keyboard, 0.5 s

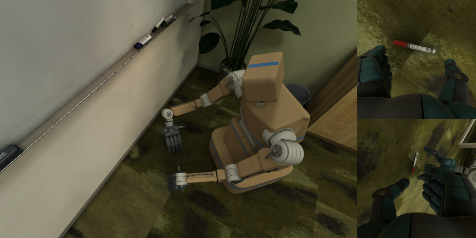R -18 1256 617, 20 74 -64, 19 -67 -72, 37, tips 0 -33 181, 43 30 183, 14 30 183, -14 30 183, -43 30 183. L 31 1413 402, -1 97 23, 98 -4 17, 156, tips 0 93 180, 43 -90 184, 14 -90 184, -14 -90 184, -43 -90 184. Camera 1478, 1 82 57, 100 -1 0

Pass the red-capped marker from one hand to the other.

R> w1 L> a2 f2 w4 k1 e1
